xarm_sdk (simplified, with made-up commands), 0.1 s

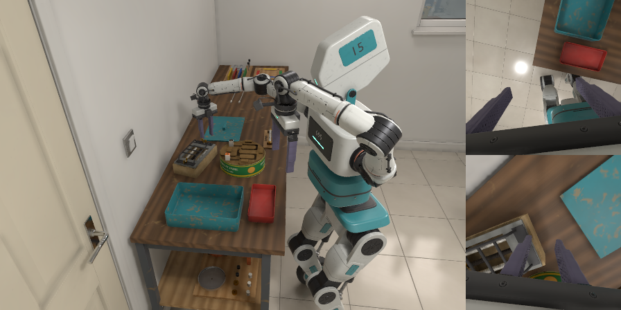R 503 -590 98, 0 1 -100, -91 -41 0, 47. L 345 141 387, 0 0 -100, 0 -100 0, 128. Base. Camera 698 1046 1025, -17 -82 -54, -97 22 -3
right.set_servo_cartesian([502.7, -590.4, 97.5, -180.0, 0.5, -65.9])
right.set_gripper_position(312)
left.set_servo_cartesian([345.1, 140.8, 387.4, 180.0, -0.1, 0.0])
left.set_gripper_position(850)
base.move(0.0, 0.0, 0.0)

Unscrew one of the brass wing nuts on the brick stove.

right.set_servo_cartesian([518.7, -574.1, 97.5, -179.8, 0.0, -66.1])
right.set_gripper_position(317)
left.set_servo_cartesian([345.5, 140.9, 387.2, 180.0, 0.0, 0.0])
base.move(0.1, 0.1, 0.0)
